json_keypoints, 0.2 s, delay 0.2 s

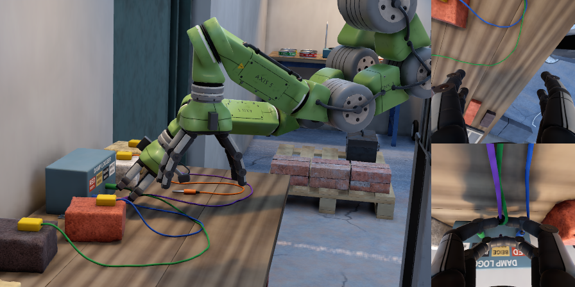R 607 128 44, 63 6 -77, -10 99 0, 7, tips 18 -14 132, 18 9 133, -18 5 132, -18 -5 132. L 383 366 166, 3 -1 -100, -88 -47 -2, 126, tips 18 74 147, 18 -74 147, -18 -74 147, -18 74 147. Base. Camera 169 1551 516, 16 -96 -23, -98 -17 4
{"right": {"points": [530.4, 120.3, 136.2, 607.9, 114.6, 43.8, 605.2, 141.7, 43.8], "thumb": [18.1, -13.9, 131.7], "index": [18.4, 9.3, 132.6], "middle": [-18.4, 5.1, 132.1], "ring": [-18.4, -5.2, 131.7]}, "left": {"points": [380.2, 367.1, 286.2, 318.8, 331.4, 165.0, 447.7, 400.3, 167.5], "thumb": [18.4, 74.0, 146.6], "index": [18.4, -74.1, 146.5], "middle": [-18.4, -74.1, 146.5], "ring": [-18.4, 74.1, 146.5]}, "base": [0.0, 0.0, 0.000]}

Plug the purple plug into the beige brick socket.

{"right": {"points": [525.6, 117.8, 136.2, 602.7, 115.6, 43.8, 600.7, 135.5, 43.8], "thumb": [18.0, -6.2, 127.5], "index": [18.4, -3.8, 125.1], "middle": [-18.4, -7.2, 124.6], "ring": [-18.4, 7.0, 125.2]}, "left": {"points": [379.9, 366.6, 286.4, 318.7, 331.0, 165.1, 447.5, 399.9, 167.9]}, "base": [0.1, -0.1, 0.000]}
